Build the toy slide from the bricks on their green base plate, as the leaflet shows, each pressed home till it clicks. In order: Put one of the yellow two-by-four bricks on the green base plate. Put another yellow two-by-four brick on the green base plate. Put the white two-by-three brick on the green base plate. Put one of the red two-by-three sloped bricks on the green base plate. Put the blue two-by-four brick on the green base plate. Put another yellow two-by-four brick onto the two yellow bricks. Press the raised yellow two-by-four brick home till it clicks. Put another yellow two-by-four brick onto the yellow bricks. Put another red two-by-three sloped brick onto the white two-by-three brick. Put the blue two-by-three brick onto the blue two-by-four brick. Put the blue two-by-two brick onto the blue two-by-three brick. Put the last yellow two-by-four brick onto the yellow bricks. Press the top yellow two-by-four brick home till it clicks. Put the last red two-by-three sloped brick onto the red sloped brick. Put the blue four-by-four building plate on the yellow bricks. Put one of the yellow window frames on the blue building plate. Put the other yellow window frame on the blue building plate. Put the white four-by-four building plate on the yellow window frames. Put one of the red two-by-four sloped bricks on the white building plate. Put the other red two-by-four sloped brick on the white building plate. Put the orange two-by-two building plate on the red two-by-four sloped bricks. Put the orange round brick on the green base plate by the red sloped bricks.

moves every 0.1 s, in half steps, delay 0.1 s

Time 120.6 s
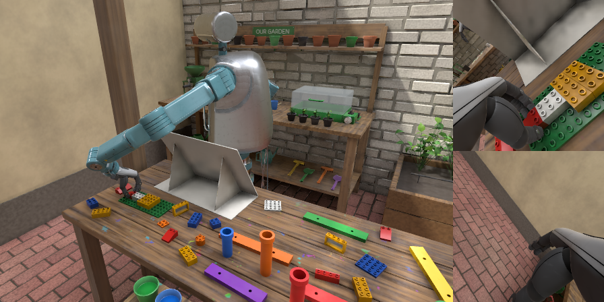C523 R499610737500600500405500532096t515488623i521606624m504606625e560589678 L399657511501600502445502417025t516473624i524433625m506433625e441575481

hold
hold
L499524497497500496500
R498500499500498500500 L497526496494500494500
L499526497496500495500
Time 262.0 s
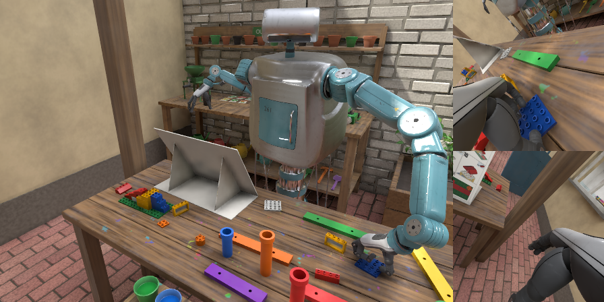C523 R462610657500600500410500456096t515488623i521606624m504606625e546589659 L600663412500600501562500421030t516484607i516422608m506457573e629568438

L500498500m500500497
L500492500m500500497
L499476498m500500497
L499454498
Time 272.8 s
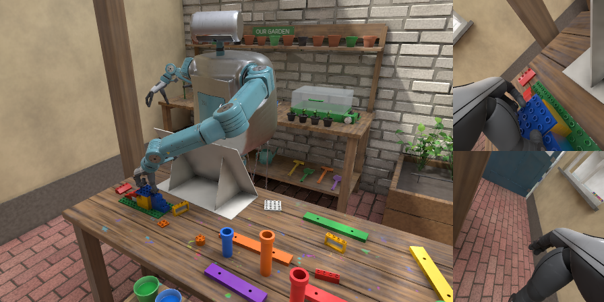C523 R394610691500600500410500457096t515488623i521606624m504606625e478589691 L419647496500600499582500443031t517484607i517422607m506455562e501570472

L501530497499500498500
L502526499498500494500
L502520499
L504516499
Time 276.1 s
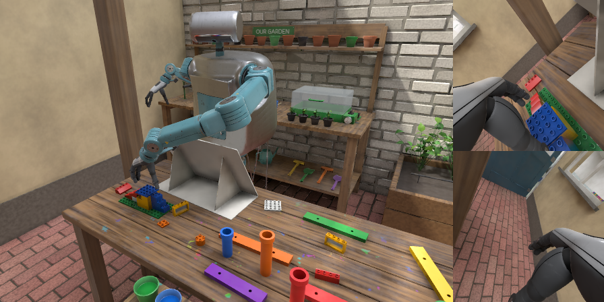C523 R394610690500600500410500457096t515488623i521606624m504606625e478589691 L420637496501600500582499443096t517511623i523397625m506401625e503564470

Lt499501500
hold
hold
L508492498500502500500t500489502i500510502m500505500
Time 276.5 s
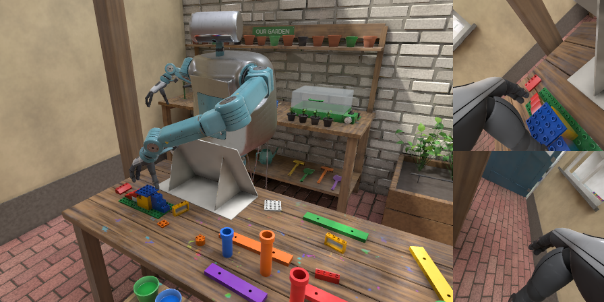C523 R394610690500600500410500457096t515488623i521606624m504606625e478589691 L420637496501600500582499443096t515513623i524394624m506394625e503564470

R502500499 L515484493500504500500t500488502i500516502m500511500
L518480492500506500500t500489501i500515501m500512500
L520480491500506500500t500489500i500511500m500512500
L528486489500508500500t500490500i500510500m500512500
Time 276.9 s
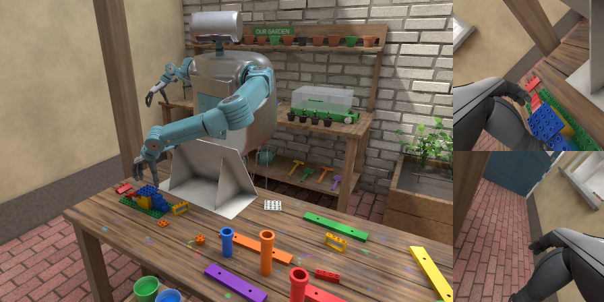C523 R394610690500600500410500457096t515488623i521606624m504606625e478589691 L422634495501600500581499441081t515501625i524408626m506403625e506562468

L536492487500508500500t500490500i500511500m500512500
L543496482502508499500t500489500i500511500m500512500
L546498481502510499500t500490500i500512500m500512500
L546500481500510500500t500491500i500506500m500512500
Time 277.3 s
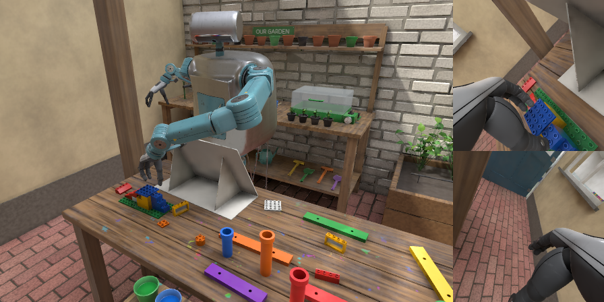C523 R394610690500600500410500457096t515488623i521606624m504606625e478589691 L429632492501600500577499437054t515489625i524422626m506418625e513562466

L547500483500508500500t500491500i500506500m500505500
L546502481500508500500t500492500i500504500m500505500
L546504481500510500500t500496500m500504500e538496494
L545506482500510500500t500498499i500502499m500502499
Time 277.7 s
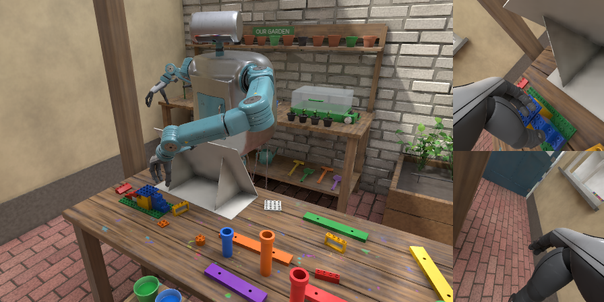C523 R394610690500600500410500457096t515488623i521606624m504606625e478589691 L439632488500600500573500432034t515478625i524430626m506428625e522562464

L541508485500508500500t500498500m500501500
L536514487499508498500
L530518488500506500500t500499500i500499500
L526520490500506500500
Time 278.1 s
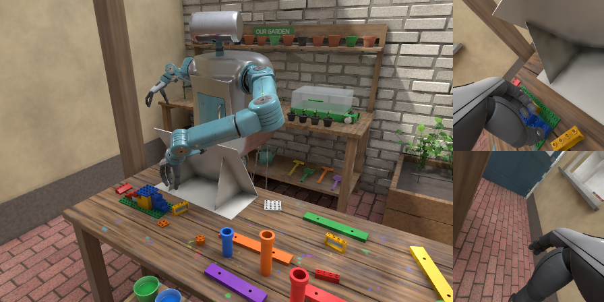C523 R394610690500600500410500457096t515488623i521606624m504606625e478589691 L448634485500600500568500427029t515475625i524432625m506431625e529563464

L524522490502506499500
L515520493
L506522498500502500500
L502520499
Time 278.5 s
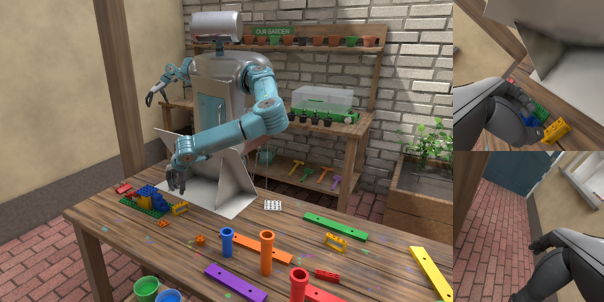C523 R394610690500600500410500457096t515488623i521606624m504606625e478589691 L452638483500600500566500424028t515475624i524432625m506431625e532565464

L502518499500502500500
L500512500
L500508500
hold
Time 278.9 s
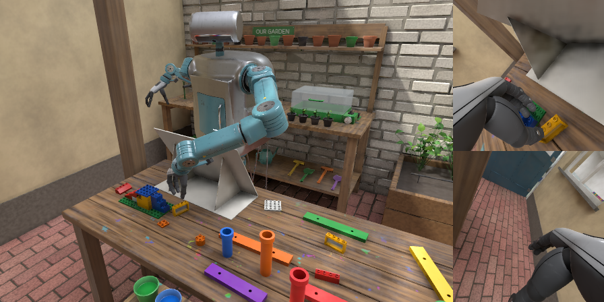C523 R394610690500600500410500457096t515488623i521606624m504606625e478589691 L453642483500600500565500424028t515475624i524432625m506431625e531567465

hold
hold
L500516500
L499534498498502501500
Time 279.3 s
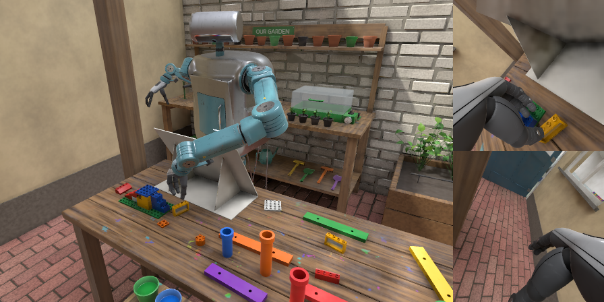C523 R394610690500600500410500457096t515488623i521606624m504606625e478589691 L453643483500600500565500424028t515475624i524432625m506431625e531567465

L500542500e487514504
L500540500
L502532499
L502526499
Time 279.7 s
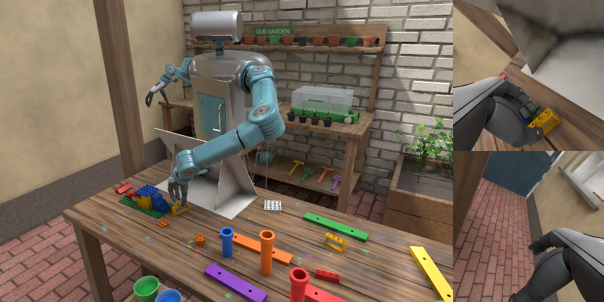C523 R394610690500600500410500457096t515488623i521606624m504606625e478589691 L453651483500600500564500423028t515475624i524432625m506431625e529570465

hold
L500504500
hold
Lt500495500i500503501m500505500
hold
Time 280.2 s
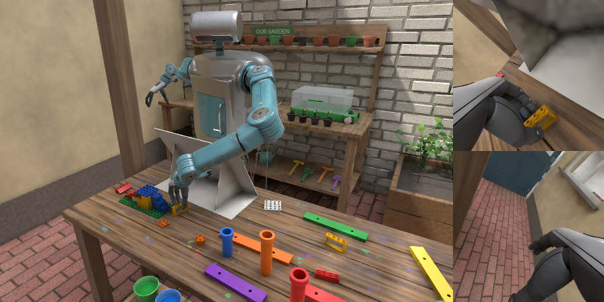C523 R394610690500600500410500457096t515488623i521606624m504606625e478589691 L453653483500600500564500423028t515475624i524432625m506431625e528572466

Lt500495500i500505500m500505500
Lt500496500i500506500m500505500
Lt500496500i500506500m500505500
Lt500496500i500506500m500506500
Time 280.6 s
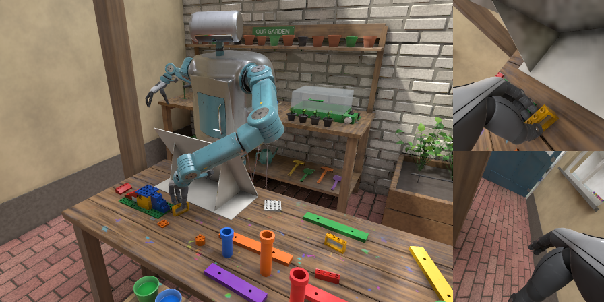C523 R394610690500600500410500457096t515488623i521606624m504606625e478589691 L453653483500600499564500423016t515468624i524438626m506438626e528572466

Lt499500500i500507500m500506500
Lt500492497i499505498m500504498
Lt502476491i498510496m499509495
Lt505462482i497515493m499514491
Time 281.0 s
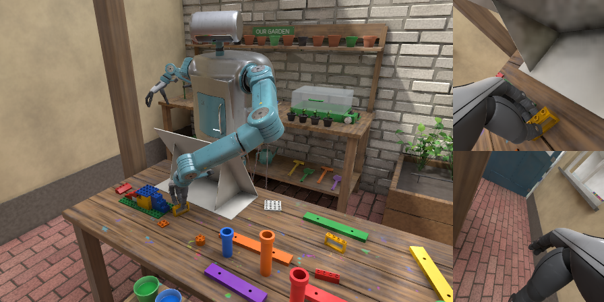C523 R394610690500600500410500457096t515488623i521606624m504606625e478589691 L453653483500600499564500423012t515468625i524442626m506442626e528572466

L500490500499496498500t505462480i496517492m499517490
L498470501500488500500t505462481i496519492m499518490
L495458497500478500500t505463481i496519491
L492456496502470499500
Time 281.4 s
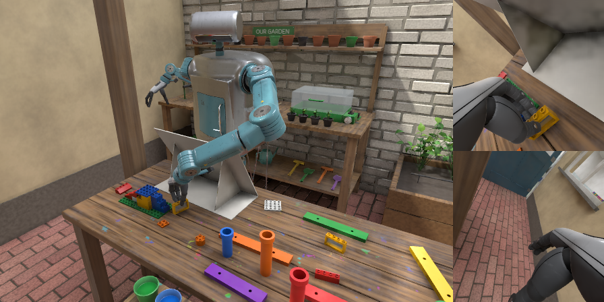C523 R394610690500600500410500457096t515488623i521606624m504606625e478589691 L453649483500600499568500427009t515466624i524442625m509441625e530570465

L489456493502466499500
L484456488500464500500
L479456488500462500500e506462494
L475456489501462502500
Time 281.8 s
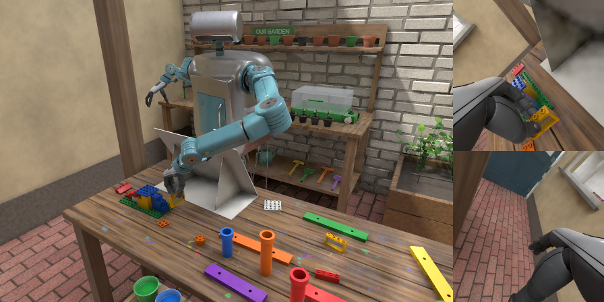C523 R394610690500600500410500457096t515488623i521606624m504606625e478589691 L450640481500600500584499446009t515466624i522442625m509441625e534564464

L474456490500464500500
L474456491500464500500
L472460496500462500500
L471464503500462500500
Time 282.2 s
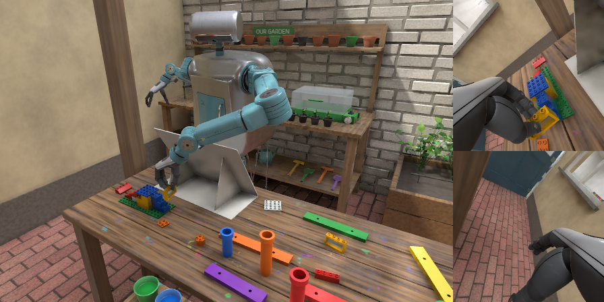C523 R394610690500600500410500457096t515488623i521606624m504606625e478589691 L445631479500600499595500470009t515466624i522442625m509441625e533557463

L473468508502462499500t506463481i498518492m496519490
L475474512502462499500e479486500
L474480519500462500500
L475486521500462500500
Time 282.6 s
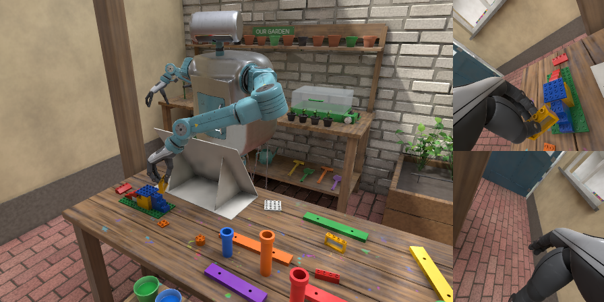C523 R394610690500600500410500457096t515488623i521606624m504606625e478589691 L439625480501600500600499497009t515466624i524442625m506441625e530553463

L474492523500462500500
L473496521500462500500
L471498520500462500500
L470498518501462502500
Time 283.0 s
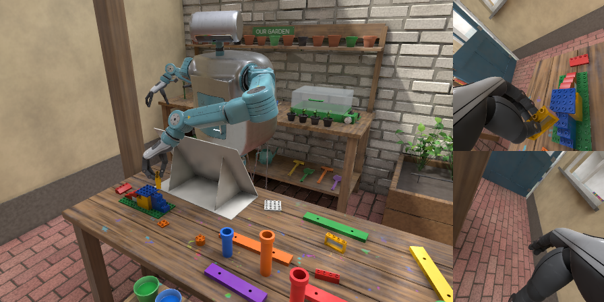C523 R394610690500600500410500457096t515488623i521606624m504606625e478589691 L433623485501600500597499524009t515466624i524442625m506442625e523555464

L468500517501464502500e447508511
L467502515500464500500
L464502513500462500500
R500500500 L464502512500462500500
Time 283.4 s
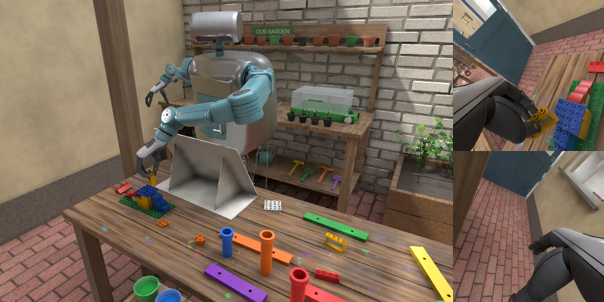C523 R394610690500600500410500457096t515488623i521606624m504606625e478589691 L427623488500600500587500549009t515466624i524442625m506442625e513557466

L463504510500464500500
L463506510500464500500
L468514510498462501500
L475524508498462501500e447516532
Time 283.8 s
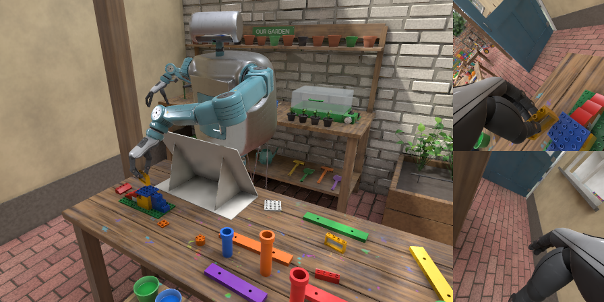C523 R394610690500600500410500457096t515488623i521606624m504606625e478589691 L419624490500600501571499571009t515466624i524442625m506442625e500560470

L482530504500470500500
L492534501500480500500
L498530501500490500500
L500518500500496500500
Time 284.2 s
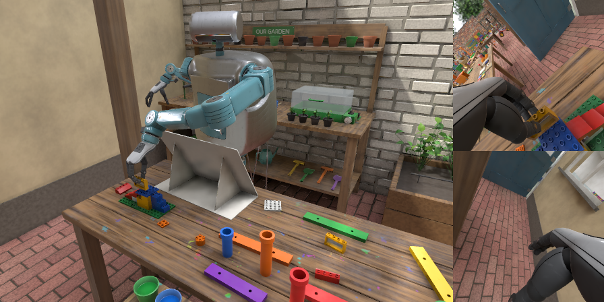C523 R394610690500600500410500457096t515488623i521606624m504606625e478589691 L416631491500600500556500583009t515466624i524442625m506442625e492564476

L500508500
hold
hold
Lt507463481
hold
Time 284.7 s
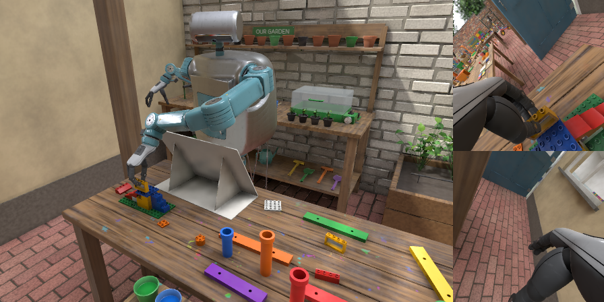C523 R394610690500600500410500457096t515488623i521606624m504606625e478589691 L416632491500600500555500584009t515466624i524442625m506442625e492566476

hold
L502502499496498501500
L504504501494498502500
L503508501
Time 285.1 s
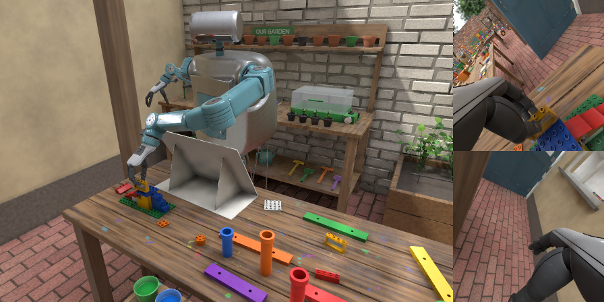C523 R394610690500600500410500457096t515488623i521606624m504606625e478589691 L416632491500600500554500584009t517466624i524442625m506442625e492566476

L500510500
L500510500
L500510500
hold
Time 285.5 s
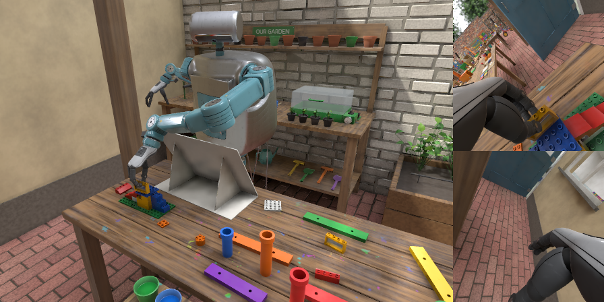C523 R394610690500600500410500457096t515488623i521606624m504606625e478589691 L416634491499600498554502584009t517466624i524442625m506442625e491567477

L501502497
L499502498
L498502501
L499504503
